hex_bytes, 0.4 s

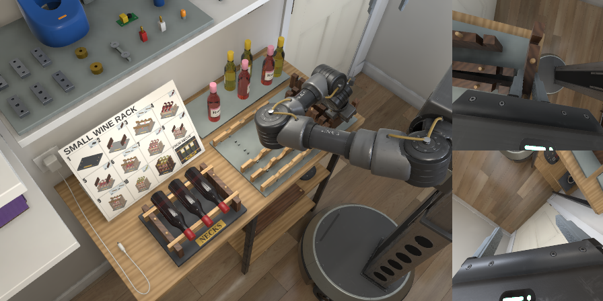R 594 925 1219, 0 100 0, -99 0 -15, 110. L 415 1110 864, 33 90 29, 66 0 -75, 18. Base. Camera 1216, 0 84 54, 100 0 0

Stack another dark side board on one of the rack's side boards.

8008008008008008000007AA7D550084B7CE72DFFF800800800
